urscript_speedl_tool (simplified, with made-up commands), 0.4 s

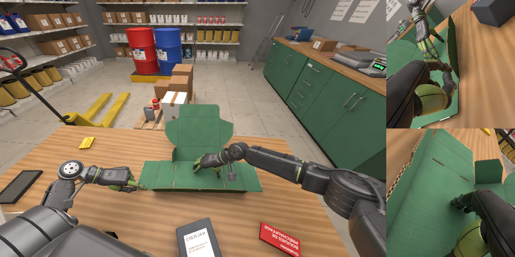R 67 606 342, -3 100 2, -97 -3 24, 96, tips 15 -12 122, 21 105 124, 4 108 125, -13 107 121, -28 104 102. L -259 574 252, 28 96 4, -95 28 -14, 0, tips 33 -78 94, 29 -110 121, 5 -41 64, -9 -38 59, -22 -38 55. Base. Head 19 42. Camera 1421, 0 67 74, 100 0 0

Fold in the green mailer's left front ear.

right: speedl(in_tool([0.001, 0.000, -0.001, 0.00, 0.00, 0.00]), a=5)
right: rq_move(0)
right: set_thumb([0.002, 0.006, 0.002])
right: set_index([0.000, 0.000, 0.000])
right: set_middle([0.002, -0.006, 0.000])
right: set_ring([0.000, 0.000, 0.000])
right: set_little([0.000, 0.000, 0.000])
left: speedl(in_tool([0.031, -0.090, 0.069, 0.04, 0.04, 0.10]), a=5)
left: rq_move(255)
left: set_thumb([0.000, 0.000, 0.000])
left: set_index([0.000, 0.000, 0.000])
left: set_middle([0.000, 0.000, 0.000])
left: set_ring([0.000, 0.000, 0.000])
left: set_little([0.000, 0.000, 0.000])
set_base([0.000, 0.000, 0.000])
set_head([0.00, 0.00])
